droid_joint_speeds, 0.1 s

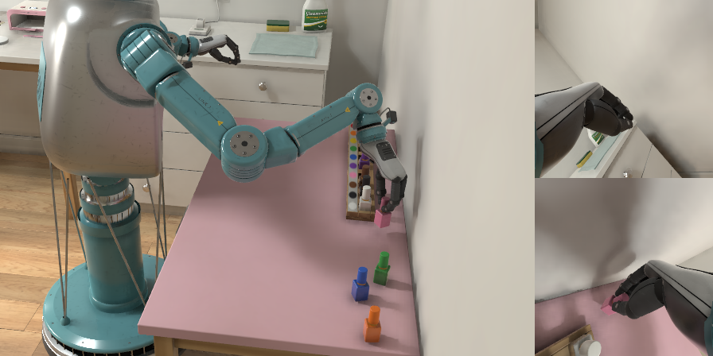R joints 51 54 -22 87 21 -107 82, 534 -556 841, 0 0 -100, 11 -99 0, 10, tips 15 33 125, 22 58 126, 4 58 126. L joints 19 88 -53 138 -47 -60 118, 476 337 854, 71 1 -71, -71 -1 -71, 0, tips 14 -43 124, 21 -53 125, 4 -49 125. Torso joints 198. Base. Camera -112 -1529 1560, 31 81 -51, 94 -34 3

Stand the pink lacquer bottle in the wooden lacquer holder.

[-0.40, 0.23, 0.21, 0.74, 0.25, -0.16, 0.04, 1.00, -0.008, 0.011, -0.010, 0.000, 0.000, 0.000, 0.000, 0.000, 0.000, 0.00, 0.00, 0.00, 0.00, 0.00, 0.00, -0.01, 1.00, 0.000, 0.000, 0.000, 0.000, 0.000, 0.000, 0.000, 0.000, 0.000, 0.000, 0.000, 0.000, 0.00]
